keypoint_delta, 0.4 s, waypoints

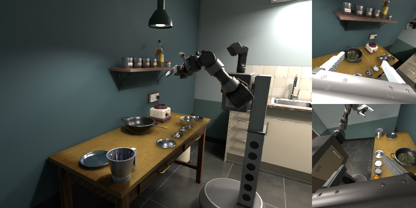R 384 53 1730, -21 49 -84, -97 2 25, 110. L 128 82 1181, -32 34 89, 95 3 33, 110. Camera 612, 0 22 98, 100 -2 0

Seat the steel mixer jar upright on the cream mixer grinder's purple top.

R500480500 L500479500
